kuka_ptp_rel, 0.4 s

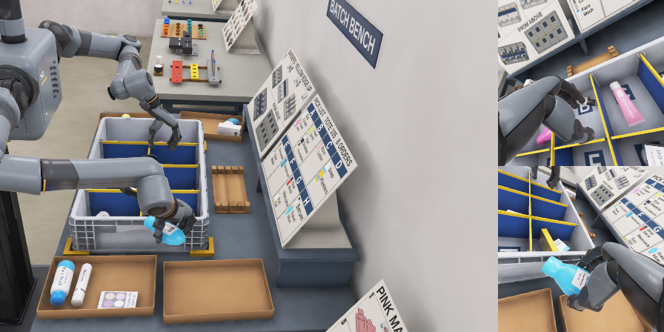R joints 8 88 -17 106 116 -56 -39, 483 -368 140, -14 10 -99, 64 77 -1, 52, tips 17 11 124, 26 79 125, 6 79 125, -15 77 121. L joints 57 53 -71 135 45 -93 108, 447 41 165, -18 -14 -97, -94 -26 21, 51, tips 17 -13 124, 27 -80 125, 6 -80 124, -16 -81 121. Torso joints 645. Base. Camera 513 -1372 972, 14 84 -52, 99 -10 9

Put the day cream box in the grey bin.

R: PTP_REL {A1 1.17, A2 -0.01, A3 0.66, A4 5.92, A5 3.15, A6 -8.87, A7 -10.59}
R: GRIP(36.5)
R: SET_thumb({thumb_x 0.0, thumb_y 0.1, thumb_z 0.0})
L: PTP_REL {A1 -3.96, A2 9.65, A3 4.88, A4 -5.53, A5 -0.26, A6 4.01, A7 2.16}
L: GRIP(51.1)
